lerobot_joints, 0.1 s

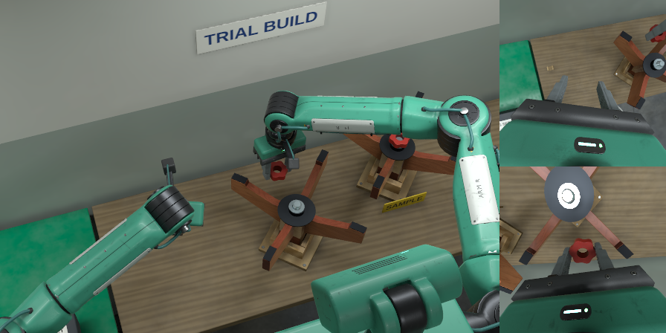R joints 99 21 -107 82 -79 77 -128, 656 -71 994, -1 1 -100, -11 99 1, 46. L joints 73 52 -67 125 -115 85 47, 559 188 1071, 46 -17 -87, -37 -93 -2, 58. Torso joints 672. Base. Camera -244 327 2368, 55 -20 -81, -32 -95 2
{"right_j1.pos": 98.5, "right_j2.pos": 20.6, "right_j3.pos": -107.1, "right_j4.pos": 81.7, "right_j5.pos": -79.4, "right_j6.pos": 76.9, "right_j7.pos": -127.8, "right_grip.pos": 42, "left_j1.pos": 73.4, "left_j2.pos": 52.3, "left_j3.pos": -66.6, "left_j4.pos": 125.4, "left_j5.pos": -115.1, "left_j6.pos": 84.6, "left_j7.pos": 46.8, "left_grip.pos": 53, "t1.pos": 672.0, "forward.pos": 0.0, "left.pos": 0.0, "turn_left.pos": 0.0}

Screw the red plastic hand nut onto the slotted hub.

{"right_j1.pos": 99.6, "right_j2.pos": 22.3, "right_j3.pos": -106.5, "right_j4.pos": 87.8, "right_j5.pos": -79.9, "right_j6.pos": 77.5, "right_j7.pos": -142.0, "right_grip.pos": 33, "left_j1.pos": 73.3, "left_j2.pos": 52.3, "left_j3.pos": -66.6, "left_j4.pos": 125.4, "left_j5.pos": -115.2, "left_j6.pos": 84.5, "left_j7.pos": 46.8, "left_grip.pos": 53, "t1.pos": 672.2, "forward.pos": 0.0, "left.pos": -0.2, "turn_left.pos": 0.0}
